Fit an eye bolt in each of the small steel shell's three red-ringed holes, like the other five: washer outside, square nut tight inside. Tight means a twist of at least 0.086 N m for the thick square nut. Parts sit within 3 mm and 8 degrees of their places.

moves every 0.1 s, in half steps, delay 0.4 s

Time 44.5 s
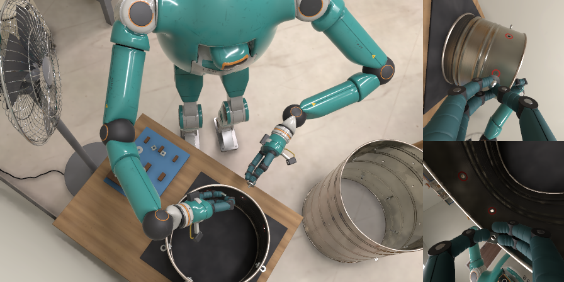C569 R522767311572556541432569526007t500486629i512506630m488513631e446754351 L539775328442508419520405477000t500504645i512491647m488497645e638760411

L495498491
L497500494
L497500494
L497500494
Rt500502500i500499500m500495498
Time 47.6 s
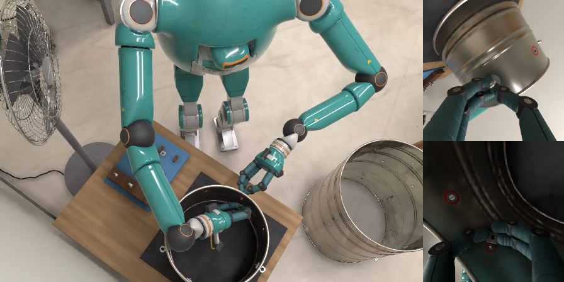C569 R534782308572556542433572518006t500486630i512505630m488513631e460753350 L534773319435510425559443442000t500503644i512491647m488496645e633763406

L500504498523498534500
L498504498516500522500
hold
L498502498502500502500
hold
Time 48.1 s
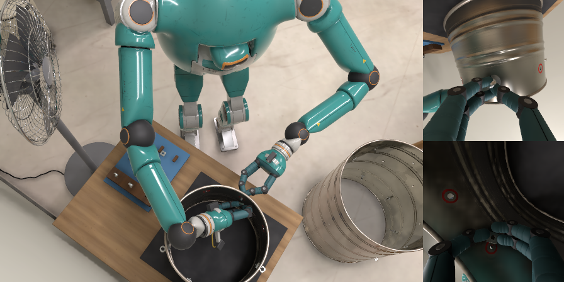C569 R535782308572556542433572518006t500486630i512505630m488513631e459754351 L535773318433505426572480434000t500503644i512491647m488496645e630770410

hold
hold
hold
R491492505498498498500 L498504498498508502500
R485484511 L500504498496514502500
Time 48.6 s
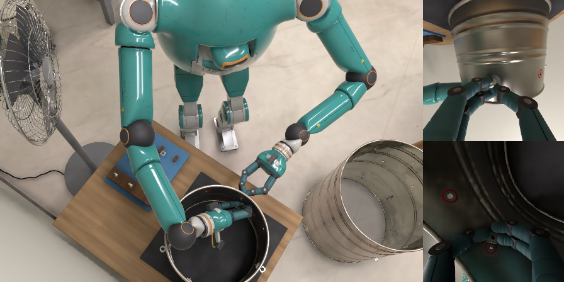C569 R535782308572556542433572518006t500486630i512505630m488513631e459754350 L535773318433504426573488433000t500503644i512491647m488496645e629772412

R489488511 L500504498496510502500
R497496508
R504500504
R504500504 L496502498497500494500
R504502504 L496500500477500464500
R502502504 L494498501455500429500
L492496501444502414500
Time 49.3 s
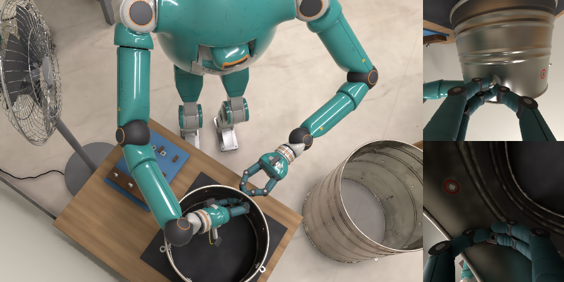C569 R533779310572555542434573517006t500486630i512505630m488513631e456756352 L535774318428500431569487429000t500503644i512491647m488496645e630771411

L492496501442502412500
L492498501440500410500
L492498501440500410500
L494498501440500410500
L494500501440502410500
